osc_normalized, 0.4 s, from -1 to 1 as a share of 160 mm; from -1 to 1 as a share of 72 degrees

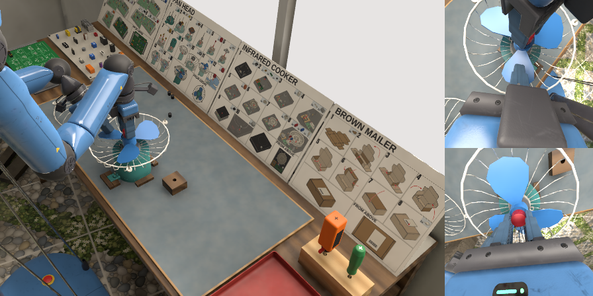R 432 2 182, 0 0 -100, -9 -100 0, 29. L 399 65 160, 31 -55 -77, -87 -49 0, 0. Base. Camera -18 -973 1131, 46 55 -70, 78 -62 3

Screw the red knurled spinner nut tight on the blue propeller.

[0.005, -0.007, 0.000, 0.001, 0.001, -0.705, 0.99, 0.000, 0.000, 0.000, 0.000, 0.000, 0.000, 0.99, 0.000, 0.000, 0.000]
